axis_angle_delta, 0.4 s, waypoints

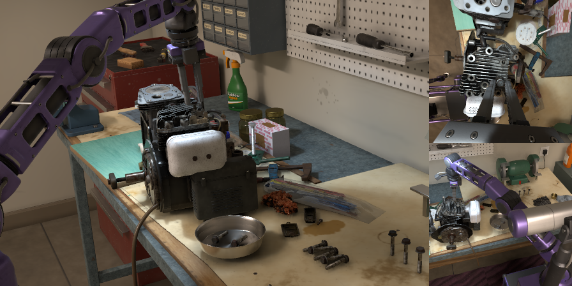R 584 392 265, 11 8 -99, 99 -12 10, 21. Camera 34 -1009 663, 37 87 -32, 91 -41 -7

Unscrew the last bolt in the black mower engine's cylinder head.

position: 0.0 0.1 -0.1; rotation: 0.09 0.08 -0.99 12.8; gripper: 0.3
